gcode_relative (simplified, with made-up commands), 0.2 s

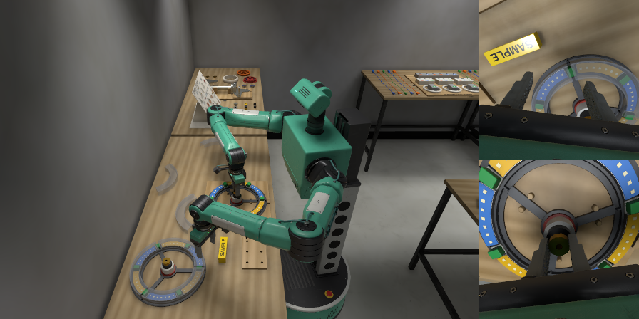R 404 -15 82, 0 0 -100, 18 -98 0, 27. L 578 338 128, 0 0 -100, 66 75 0, 73. Base. Camera 577 1145 1104, -13 -80 -58, -99 17 -1

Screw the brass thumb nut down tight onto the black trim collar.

T1 G91 G1 X-0.3 Y1.1 Z-0.2 A0.2 B0.0 C-22.6 S0.0
